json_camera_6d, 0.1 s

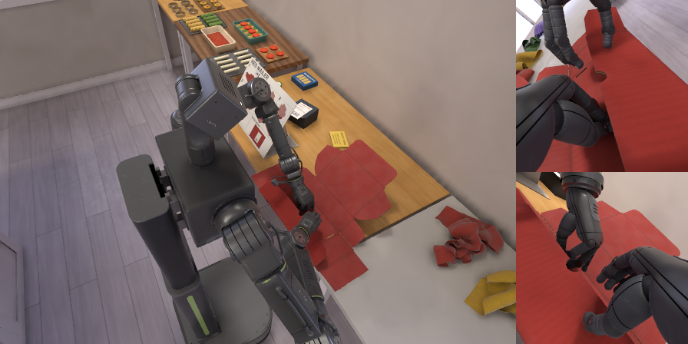R 186 196 1158, 21 33 92, 50 -84 19, 40, tips 12 16 103, 18 69 106, 3 69 106, -11 69 102, -24 71 92. L 173 149 1249, 3 67 74, -60 -58 55, 0, tips 11 -41 102, 17 -37 103, 4 -40 104, -10 -42 102, -23 -73 92. Base. Camera 1884, 1 -64 -77
{"right": {"position": [0.186, 0.196, 1.158], "rotation": [-0.839, -0.423, 0.342, 0.502, -0.844, 0.188], "gripper": 0.040, "thumb": [0.012, 0.016, 0.103], "index": [0.018, 0.069, 0.106], "middle": [0.003, 0.069, 0.106], "ring": [-0.011, 0.069, 0.102], "little": [-0.024, 0.071, 0.092]}, "left": {"position": [0.173, 0.149, 1.249], "rotation": [-0.798, 0.462, -0.387, -0.602, -0.579, 0.550], "gripper": 0.000, "thumb": [0.011, -0.041, 0.102], "index": [0.017, -0.037, 0.103], "middle": [0.004, -0.040, 0.104], "ring": [-0.010, -0.042, 0.102], "little": [-0.023, -0.073, 0.092]}, "base": [0.000, 0.000, 0.000]}

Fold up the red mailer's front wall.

{"right": {"position": [0.189, 0.194, 1.160], "rotation": [-0.840, -0.427, 0.336, 0.501, -0.847, 0.177], "gripper": 0.039, "thumb": [0.012, 0.016, 0.105], "index": [0.018, 0.068, 0.106], "middle": [0.003, 0.068, 0.106], "ring": [-0.011, 0.070, 0.102], "little": [-0.024, 0.070, 0.092]}, "left": {"position": [0.178, 0.148, 1.253], "rotation": [-0.798, 0.460, -0.388, -0.602, -0.580, 0.550], "gripper": 0.000, "thumb": [0.018, -0.071, 0.080], "index": [0.015, -0.020, 0.093], "middle": [0.004, -0.031, 0.098], "ring": [-0.010, -0.042, 0.102], "little": [-0.023, -0.074, 0.092]}, "base": [0.000, 0.000, 0.001]}
